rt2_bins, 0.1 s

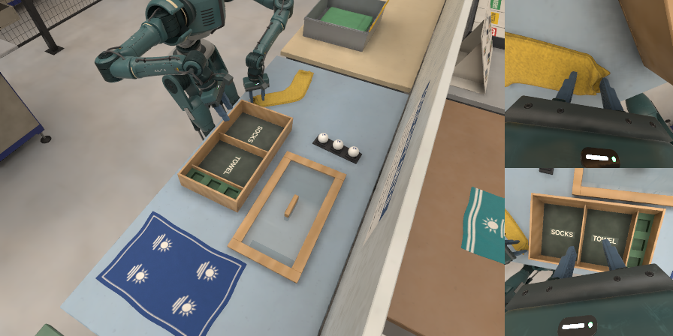R 436 -422 250, 39 15 -91, 35 -94 0, 50. L 369 -75 22, 4 4 -100, -75 -66 -6, 44. Base. Camera 921 -1100 1009, -30 53 -80, 88 48 -2

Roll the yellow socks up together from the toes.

0 128 128 128 128 128 128 140 129 129 127 128 128 128 175 128 128 128
